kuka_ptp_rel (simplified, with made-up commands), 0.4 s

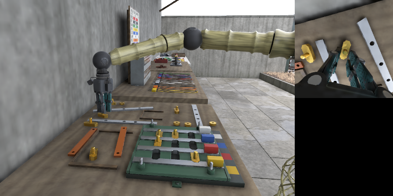R joints 96 33 66 54 107 77 62, 983 -365 46, 0 0 -100, -70 -71 0, 25. Torso joints 647. Base. Camera 907 664 373, -13 -96 -26, -99 13 1

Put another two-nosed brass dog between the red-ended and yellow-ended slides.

PTP_REL {A1 -0.63, A2 -0.03, A3 -0.12, A4 -0.08, A5 -0.09, A6 -0.68, A7 -0.04}
